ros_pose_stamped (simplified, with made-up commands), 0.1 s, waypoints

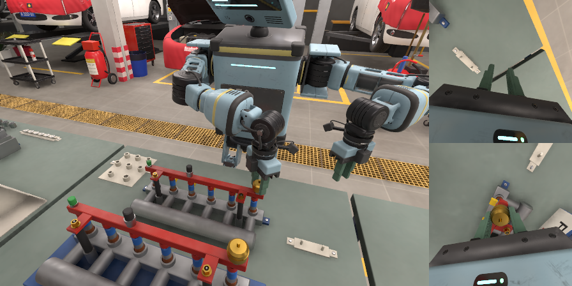R 458 106 1005, 1 0 -100, 78 63 0, 37. L 360 343 1033, 0 -1 -100, -64 77 -1, 28. Base. Camera 985 138 1486, -80 -27 -54, -32 95 0
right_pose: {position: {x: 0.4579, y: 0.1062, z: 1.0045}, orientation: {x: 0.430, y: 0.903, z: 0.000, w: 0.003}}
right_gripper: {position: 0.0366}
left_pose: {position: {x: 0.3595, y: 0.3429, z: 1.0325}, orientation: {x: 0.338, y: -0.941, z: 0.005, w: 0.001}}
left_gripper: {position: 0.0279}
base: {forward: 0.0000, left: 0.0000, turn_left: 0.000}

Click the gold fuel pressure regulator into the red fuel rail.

right_pose: {position: {x: 0.4570, y: 0.1072, z: 0.9875}, orientation: {x: 0.431, y: 0.902, z: 0.001, w: -0.001}}
right_gripper: {position: 0.0267}
left_pose: {position: {x: 0.3610, y: 0.3436, z: 1.0328}, orientation: {x: 0.337, y: -0.942, z: 0.003, w: -0.001}}
base: {forward: 0.0001, left: 0.0004, turn_left: 0.000}
